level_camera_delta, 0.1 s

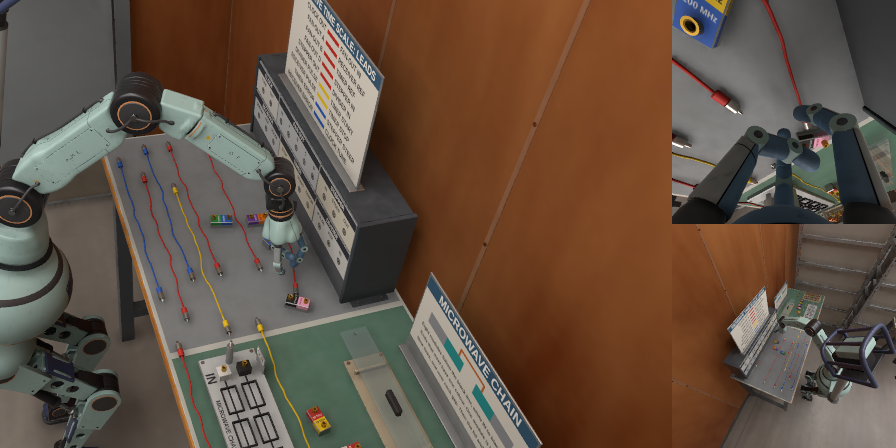R 90 1372 1296, 16 98 -12, 71 -20 -68, 31, tips 0 28 102, 18 11 146, -18 10 147. Base. Camera 1418, 11 68 72, 99 -16 0

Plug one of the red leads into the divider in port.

R502501497490517499501t500500500i500500500m500500500
